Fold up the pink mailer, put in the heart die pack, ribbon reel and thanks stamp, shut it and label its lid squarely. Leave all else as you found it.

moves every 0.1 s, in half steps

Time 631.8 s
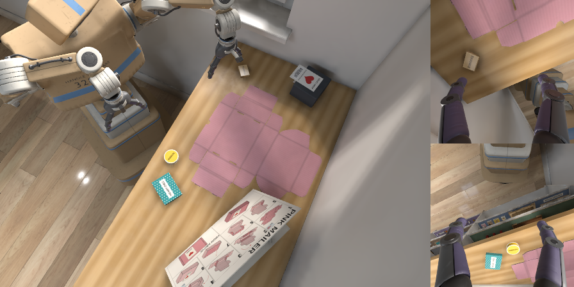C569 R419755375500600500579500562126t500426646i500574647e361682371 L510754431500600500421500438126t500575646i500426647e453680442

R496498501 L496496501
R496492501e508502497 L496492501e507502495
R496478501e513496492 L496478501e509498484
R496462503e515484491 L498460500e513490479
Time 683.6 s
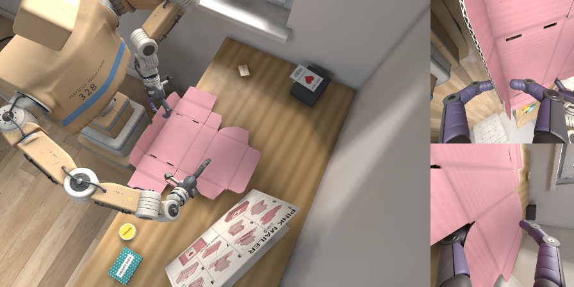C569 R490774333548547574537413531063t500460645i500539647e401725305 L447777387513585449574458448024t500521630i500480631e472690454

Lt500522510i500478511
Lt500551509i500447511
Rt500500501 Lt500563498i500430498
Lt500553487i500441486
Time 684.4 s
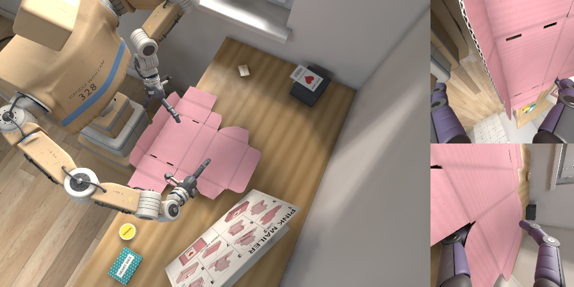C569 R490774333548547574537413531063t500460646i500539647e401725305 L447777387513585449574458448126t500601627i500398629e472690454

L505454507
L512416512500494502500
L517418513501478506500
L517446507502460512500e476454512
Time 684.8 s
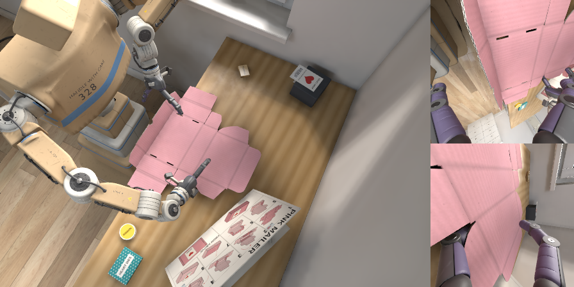C569 R489774333548547574537413532063t500460646i500539647e401725305 L450764389515586451580460455126t500602627i500398629e470681460

L518476499501442518500e475470484
Rt500500499 L519498495502428522500
L521506494502422522500
L521508494502418524500
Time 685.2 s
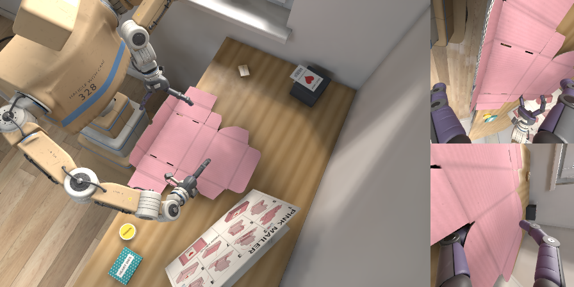C569 R490774333548547574537413531063t500460646i500539647e401725305 L454764388524590462597475502126t500602627i500398629e465677454

L519506495502420522500
L519506495502422522500
L521508494502422524500e491512469
Rt500500501 L522508496502422524500
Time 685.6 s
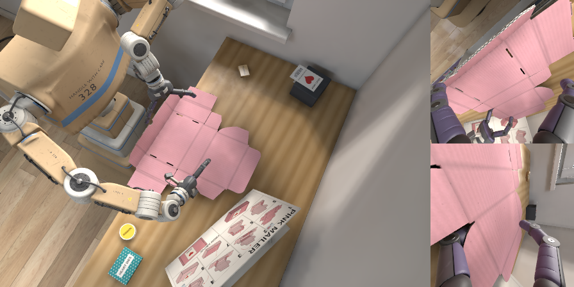C569 R489774333548547574537413531063t500460645i500539647e401725305 L459766387525594478584491554126t500602627i500398629e462678447

L524508496502422522500
L522514496502424522500e494514475
L518536497501442516500e498520476
Rt500501500 L512556498500462510500e508536476
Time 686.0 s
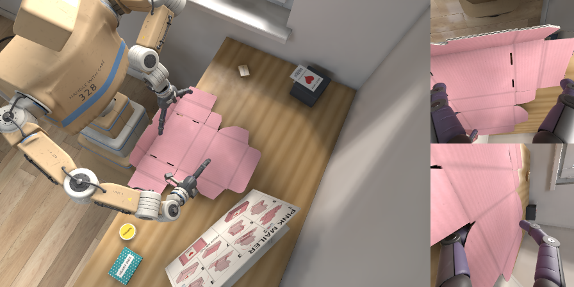C569 R489774333548547574537413531063t500459646i500539647e401725305 L463772386519598490550499586126t500602627i500398629e461681442

L506576499499480506500e516552477
L502586502
L501572504
L499548504
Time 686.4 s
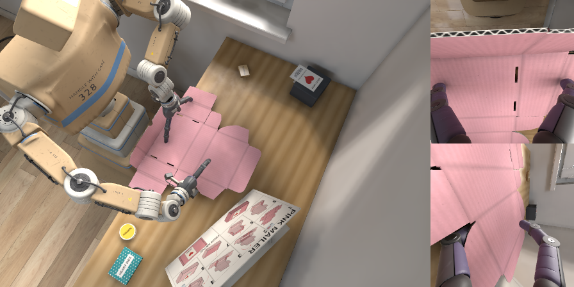C569 R490774333548547574537413531063t500460646i500539647e401725305 L464787385518598491545500589126t500602626i500396628e464692437

L498524502
hold
Li500502502
Li500503502
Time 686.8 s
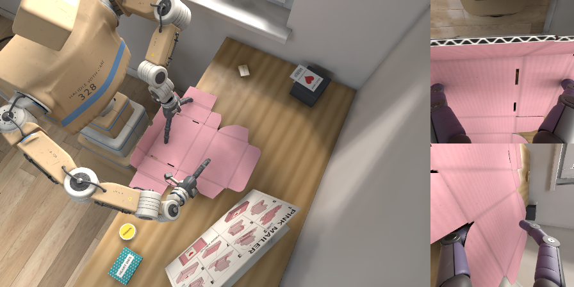C569 R489774333548547575537412531063t500460646i500539647e401725305 L464788385518598491545500589126t500603626i500395627e465693437

R496498503500502498500t500500499 Lt500498501
R496498501498510488500 Li500504503
R493498497494518479500
R491492494493518471500t500501500
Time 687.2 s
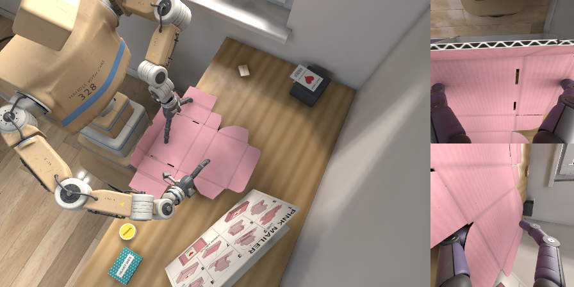C569 R489775332558543570530410531064t500459645i500539647e394729299 L464788385518598490545501589126t500602626i500397628e465693437

R489488494492512469500
R485482497494502467500e455522473 Li500504503
R484478501492492465500t500502500
R481478505492486465500
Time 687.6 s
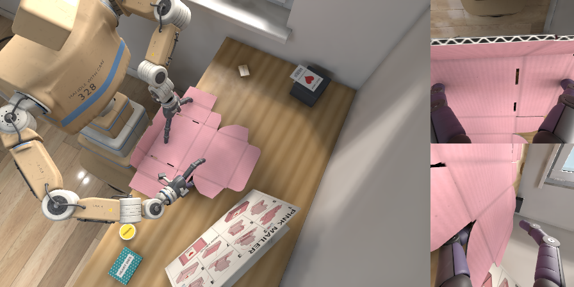C569 R487771332566531569507407535064t500459646i500539647e384734292 L464788385518598490545501589126t500602626i500397628e465693437

R479478506492484467500 Lt500498501i500505503
R477476508492482467500
R473474509490480467500t500503501
R471474511491480469500 Li500505503
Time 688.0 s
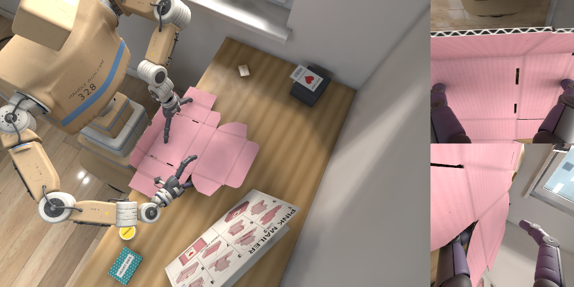C569 R482767333563519575480410540064t500458646i500539647e381736291 L464787385518598490545501589126t500602626i500397628e465693438

R470474511491478469500
R468476514489476471500t500504500
R466478514485476474500
R464480516483476475500t500505499
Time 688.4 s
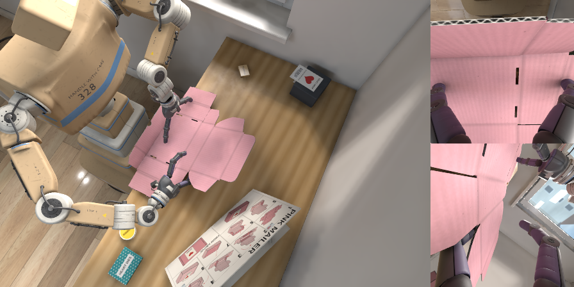C569 R475762335553514583456421542065t500458647i500539647e380734290 L463787385518598490546501589126t500602626i500397628e465693438

R463484519484476476500
R461488519484476476500t500506499 Li500505504
R457492520482474477500
R457498520482476479500t500507499
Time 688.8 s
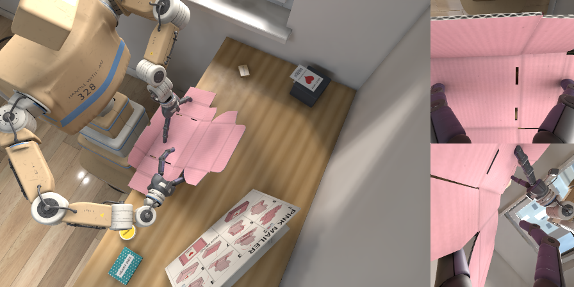C569 R467761338541517590436436542066t500457646i500539647e379730288 L463787386518598491546500589126t500602626i500396627e464692437

R459504521480474479500t500508499
R459512521478474479500t500509499 Li500507505
R461516521476476482500t500509499
R465524518475478482500t500509500
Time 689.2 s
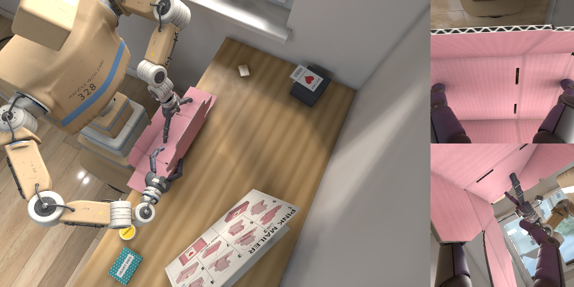C569 R459764341529525592420453538064t500459646i500539647e379725288 L463788385518598490547500588126t500601626i500397628e465693437

R468530516475478482500t500509500 Li500507505
R472530515473478482500
R474524513473478482500t500507499 Li500507505
R475520510472480481500 Lt500498502
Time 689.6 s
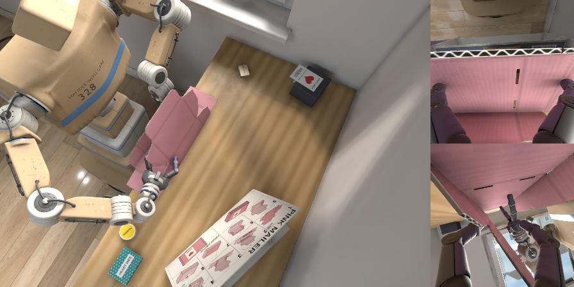C569 R454770343520538590410472532060t500462646i500539647e381718288 L464788385517598490547501588126t500601626i500397628e465693437

R479520508475482482500t500505499
R485514505484488489500t500504499
hold
Rt500504500
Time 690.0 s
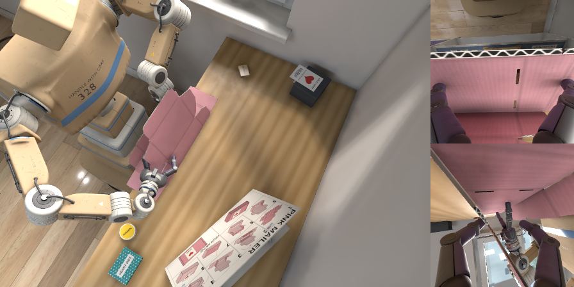C569 R452772344518545588405483527062t500461646i500539647e381714289 L463788385517598490547501588126t500602626i500398628e465693437

hold
R498504500501502506500t500504500 Lt500497502
R502494502508512511500
R508480501515524516500
R516470497519530517500t500503500
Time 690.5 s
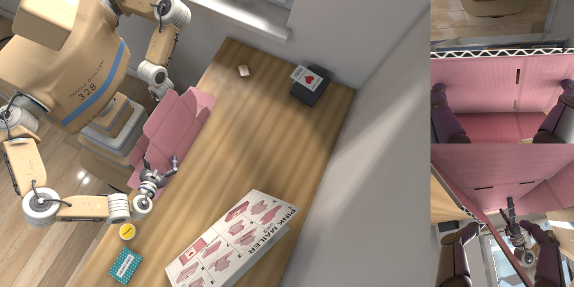C569 R453769343524540589410475535061t500461646i500539647e379716287 L464788385517598490547501588126t500602626i500398628e465693437

R525466494521530517500
R544470484519530515500 Lt500497502
R563476475519530515500t500502500
R568494474515530516500t500501500
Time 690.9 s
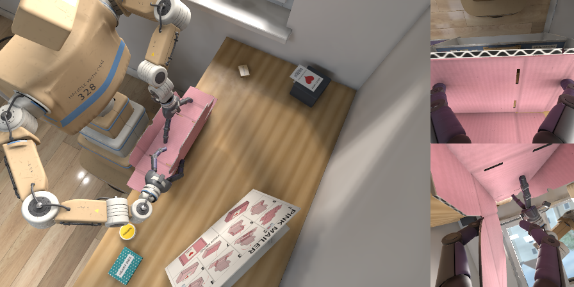C569 R464764339538531587422460548060t500463646i500539647e377721286 L464788385517598490547501588126t500602626i500398628e465693438

R559512475509530515500t500495500i500505500
R518516462489518508500t500489500i500509500
R472514446467502500500t500494500i500504500
R440510435454492494500t500485500i500513500e462428482 Li500507505
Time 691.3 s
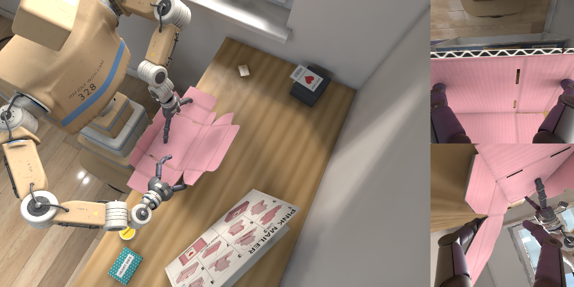C569 R465768330545542579428464560075t500454646i500546647e377719286 L464788385517598490547501588126t500602626i500398628e465693437

R426508438448486493500t500494500i500506500e456418483
R424510446448484495500t500483500i500515500
R424514463453484496500t500492500i500505499e459446495
R430518484457486499500t500487499i500514499e460468495 Lt500497502
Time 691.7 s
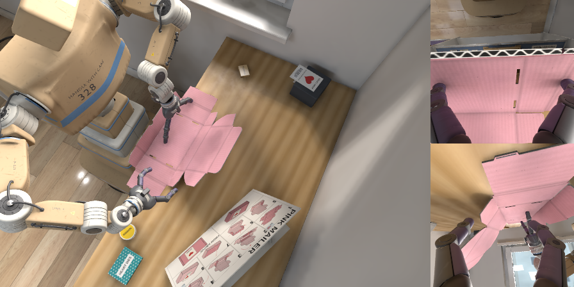C569 R450771319540565565421489560103t500439647i500558647e367705283 L464788385517598490547501588126t500602626i500398628e465693438

R434522504462488505500t500493500i500504500e466484494
R437524523467488508500t500489500i500514500
R440528537471490509500t500495499i500503500
R441530543473492509500t500492498i500512497e487496498
